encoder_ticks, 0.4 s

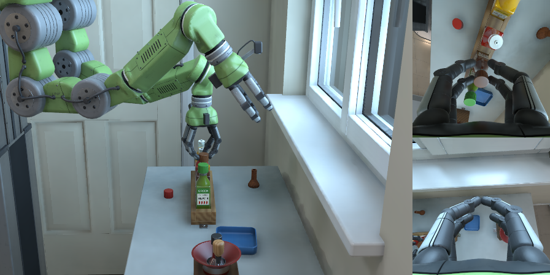R joints 14 -4 84 53 49 -119 120, 630 -299 397, 61 0 -79, 0 -100 0, 0, tips 18 -6 146, 18 7 145, -18 24 146, -18 -24 146. L joints -24 -3 59 57 60 -147 -75, 487 14 172, 0 0 -100, 93 36 0, 20, tips 18 18 147, 18 -18 147, -18 -19 147, -18 20 147. Torso joints 768. Base. Camera 504 -1449 719, 0 95 -32, 100 0 1
2212,2003,3005,2655,2605,696,3410,0,18,-6,146,18,7,145,-18,24,146,-18,-24,146,1773,2010,2717,2697,2731,370,1196,20,18,18,147,18,-18,147,-18,-19,147,-18,20,147,768,0,0,2048

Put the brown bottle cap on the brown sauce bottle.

2212,2003,3005,2654,2605,695,3410,0,18,-4,145,18,5,144,-18,23,146,-18,-24,146,1779,2098,2577,2772,2773,318,636,20,18,18,147,18,-17,147,-18,6,136,-18,-8,135,768,0,0,2048
